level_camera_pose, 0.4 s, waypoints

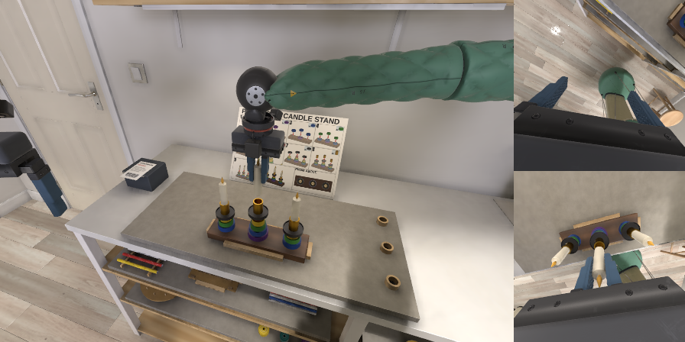R 4 338 487, 1 100 -1, 95 -1 -31, 19. L -374 258 283, 0 100 0, 100 0 4, 110. Camera 585, 0 55 83, 100 0 0
R501585372501600499595499469019 L407565321500600500600500504110

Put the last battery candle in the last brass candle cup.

R501590372500600500595500469000 L406565321500600500600500504110
